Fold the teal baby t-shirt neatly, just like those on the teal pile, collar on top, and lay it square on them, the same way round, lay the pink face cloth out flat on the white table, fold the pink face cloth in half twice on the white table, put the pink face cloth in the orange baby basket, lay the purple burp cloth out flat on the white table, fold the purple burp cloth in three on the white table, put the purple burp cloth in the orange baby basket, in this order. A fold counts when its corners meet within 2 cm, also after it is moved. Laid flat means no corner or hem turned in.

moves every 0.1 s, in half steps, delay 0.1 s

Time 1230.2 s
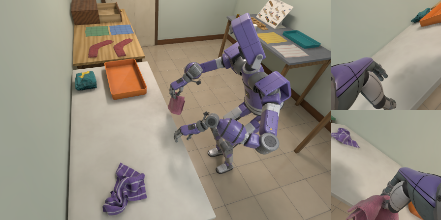C546 R533716492490599497405489472002t508532624i521547625m509551627r487549623e570712563 L543735422479598499598521508059t515490625i521416626m504417626r487415622e644701391

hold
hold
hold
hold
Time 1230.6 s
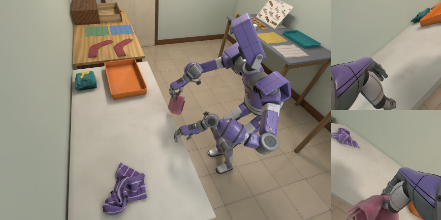C546 R533716492490599497405489472002t508532624i521547625m509551627r487549623e570712563 L543735422479598499598521508059t515490625i521416626m504417626r487415622e644701391

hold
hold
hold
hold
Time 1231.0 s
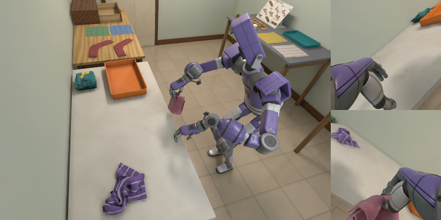C546 R533716492490599497405489472002t508532624i521547625m509551627r487549623e570712563 L543735422479598499598521508059t515490625i521416626m504417626r487415622e644701391

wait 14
R504500501 L502502504499500504500
R508500503 L502504508499500509500
R514502504501500498500 L505508515498500513500
R520502506 L506512520498500518500
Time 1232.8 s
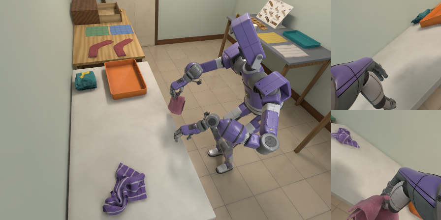C546 R533716492490599497405489472002t508532624i521547625m509551627r487549623e570712563 L543735423476597498597524508059t515490625i521416626m504417626r487415622e645702391

R523506505499500497500 L507516526497500522500
R522508507501500496500 L509518527498500525500
R520510506501500496500 L509518527499500528500
R518512505502500494500 L509518527499500528500
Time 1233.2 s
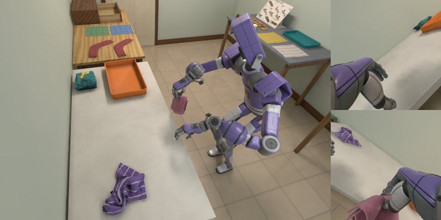C546 R538717494492600498404491472002t508532624i521547625m509551627r487549623e571714564 L544738428462593497592538507059t515490625i521416626m504417626r487415622e650707392

R514514504e501500506 L510520528499500528500
R509514501503500495500e498494511 L509520527497500527500
R506520502502500494500e500494512 L510522525497502527500
R503528502502500494500e501498513 L508522524499504528500
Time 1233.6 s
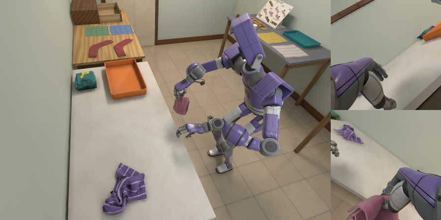C546 R541720495495600499404495471002t508532624i521547625m509551627r487548622e571714566 L545742433445583496583555507059t515490625i521416626m504417626r487415622e656715395

R503536502502500494500e507508512 L509524523499506528500
R502538501502502494500e509512508 L509524523498506525500
R500538500502502494500 L510522521498506525500
R500536500502500494500 L510520518499504521500
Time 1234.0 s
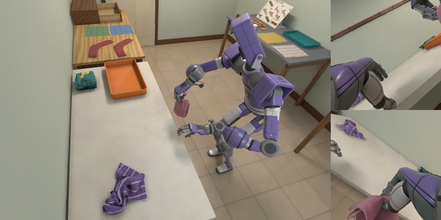C546 R542727495500600500404500472002t508531624i521547625m509551627r487548622e572715568 L547746438430571497571570503059t515490625i521416626m504417626r487415622e663725402

R500530500 L507516514499504516500e523534531
R500520500502500497500 L505510508500504512500
R500510500
L500502500
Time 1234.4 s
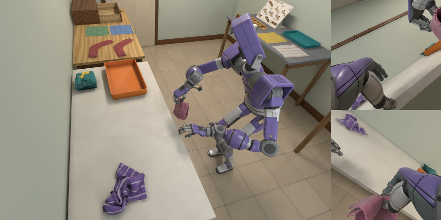C546 R542733495503600501404503472002t508531624i521547624m509551627r487548622e574717569 L548749441422562499562578500059t515490625i521416626m504417626r487415622e668733408

hold
R500500500
hold
hold
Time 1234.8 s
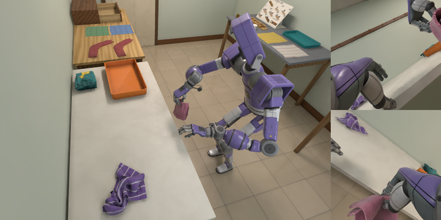C546 R542734495503600501404503472002t508531624i521547624m509551627r487548622e574718569 L548749441421562500562579500059t515490625i521416626m504417626r487415622e668733409

hold
hold
hold
hold
hold
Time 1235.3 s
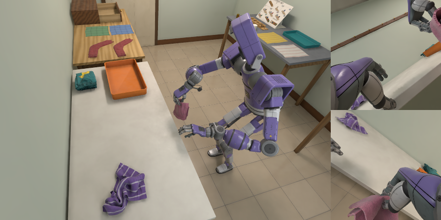C546 R542734495503600501404503472002t508531624i521547624m509551627r487548622e574718569 L548749441421562500562579500059t515490625i521416626m504417626r487415622e668733409

R497502498499500497500
R492502497501500496500
R486504496502500494500
R482506495502500489500
R478510493503500488500
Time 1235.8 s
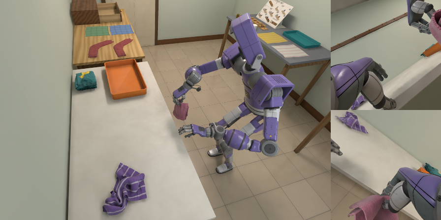C546 R541734494506600502404506472002t508531624i521547624m509551627r487548622e574717568 L548749441421562500562579500059t515490625i521416626m504417626r487415622e668733409

R477510492503500488500
R475510491503500488500
R474510493504500486500
R474512493504500486500
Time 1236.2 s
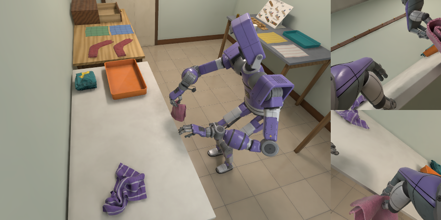C546 R536736493515599504405515472002t508531624i521546624m509551627r488548622e572716564 L548749441421562500562579500059t515490625i521416626m504417626r487415622e668733409

R474510493503502488500
R474510493503500488500
R474510493503500488500
R474512493503500488500
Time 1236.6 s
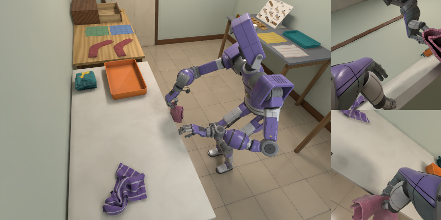C546 R531739491525597507407526472002t508531624i521546624m509550626r488547622e570714559 L548749441421562500562579500059t515490625i521416626m504417626r487415622e668733409

R474512493503500488500
R474510493503500488500
R477510492503500488500
R477512492505500489500
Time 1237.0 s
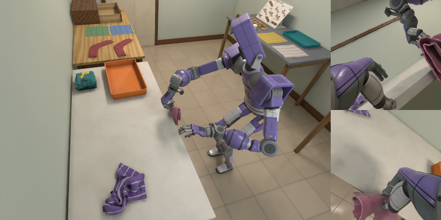C546 R526741490534594509410535473002t508530624i521546624m509550626r488547622e569711553 L548749441421562500562579500059t515490625i521416626m504417626r487415622e668733409

R476514494505500489500
R476512494504500491500
R476512494502500489500
R477514492502500489500
